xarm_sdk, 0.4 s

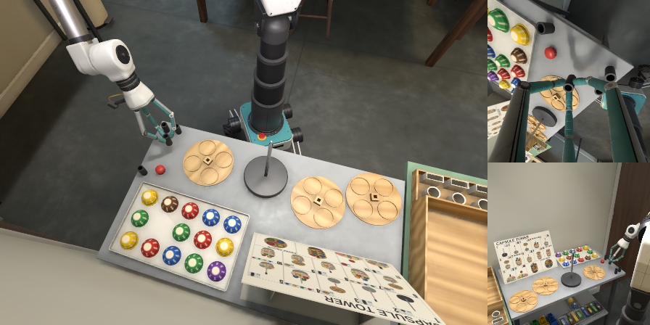R 249 -465 84, 36 18 -91, -79 57 -21, 18, tips 0 -14 198, 14 8 199, -13 9 199. Base. Camera 764 -329 879, -40 10 -91, 27 96 -1
arm.set_servo_cartesian([248.7, -464.9, 83.7, -167.3, 20.5, -121.4])
arm.set_gripper_position(88)
arm.move_thumb(0.0, -14.0, 198.5)
arm.move_index(13.9, 8.4, 199.2)
arm.move_middle(-13.4, 8.8, 199.1)
base.move(0.0, 0.0, 0.0)

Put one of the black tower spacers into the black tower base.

arm.set_servo_cartesian([318.0, -424.7, 134.7, -169.2, 18.6, -116.6])
arm.set_gripper_position(16)
arm.move_thumb(0.0, -4.2, 195.1)
arm.move_index(0.7, 0.4, 194.2)
arm.move_middle(-0.6, 0.5, 194.1)
base.move(-0.1, 0.0, 0.0)
